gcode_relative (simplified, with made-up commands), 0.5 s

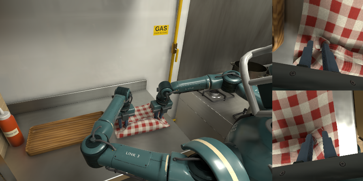R 512 87 29, 17 0 -99, -2 -100 -1, 20. L 520 292 27, 7 0 -100, -3 -100 0, 20. Base. Camera -104 479 646, 79 -32 -53, -37 -93 2

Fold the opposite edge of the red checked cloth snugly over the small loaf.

T1 G91 G1 X49.5 Y-8.4 Z30.0 A-0.3 B-5.9 C-0.1 S28.1
T2 G91 G1 X50.1 Y3.8 Z30.3 A-0.2 B-2.5 C0.1 S27.9
